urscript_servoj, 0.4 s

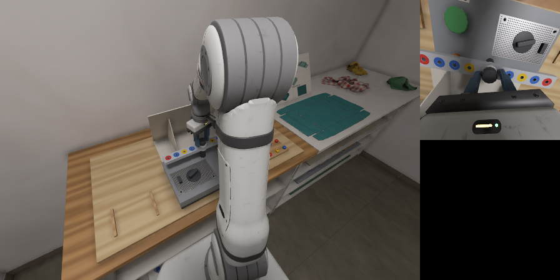R joints 15 10 118 0 51 148, 468 -110 162, 1 -1 -100, -30 96 -1, 44. Torso joints 504. Base. Camera -4 110 660, 64 -35 -69, -48 -88 0
servoj([0.2624, 0.1692, 2.0629, -0.0026, 0.8976, 2.5800])
rq_move(154)
set_torso([0.504])
set_base([0.000, 0.000, 0.0000])

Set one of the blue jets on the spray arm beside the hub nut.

servoj([0.2890, 0.1142, 2.0088, -0.0014, 1.0072, 2.5150])
rq_move(177)
set_base([0.000, 0.000, 0.0001])
